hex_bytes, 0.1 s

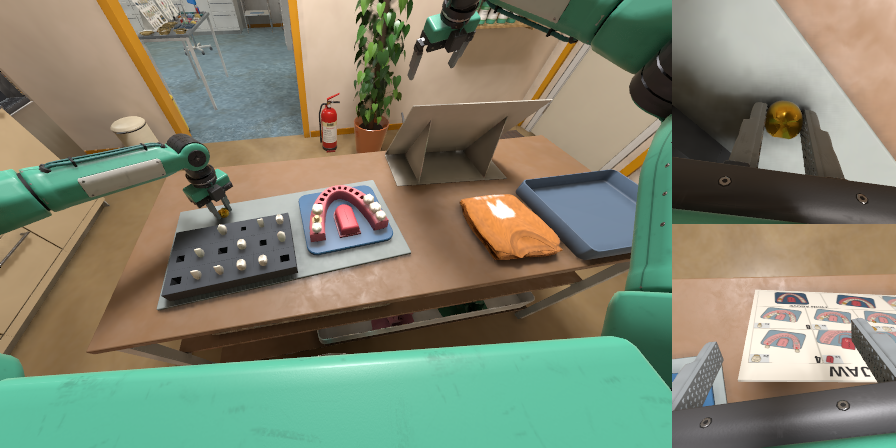R 260 211 706, 2 91 42, 95 -15 28, 110. L -354 522 466, 0 100 -1, 59 1 81, 29. Base. Camera 552, 0 78 62, 100 0 0

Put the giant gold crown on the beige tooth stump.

8008008008008008000007B68257498037FF856D1D800800800
